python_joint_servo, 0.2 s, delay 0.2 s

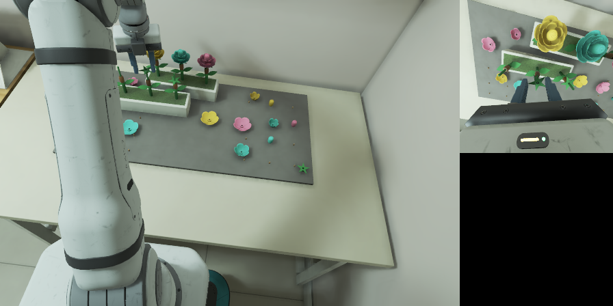R joints -12 34 91 0 55 -5, 628 123 170, 0 0 -100, 30 -95 0, 35. Torso joints 495. Base. Camera 13 -130 738, 54 -2 -84, 9 -99 8
arm.servo_j([-0.214, 0.598, 1.584, 0.001, 0.959, -0.089])
arm.gripper.move(0.035)
torso.move(0.495)
base.move(0.000, 0.000, 0.000)

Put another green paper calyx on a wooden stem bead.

arm.servo_j([-0.214, 0.610, 1.595, 0.001, 0.936, -0.089])
arm.gripper.move(0.033)
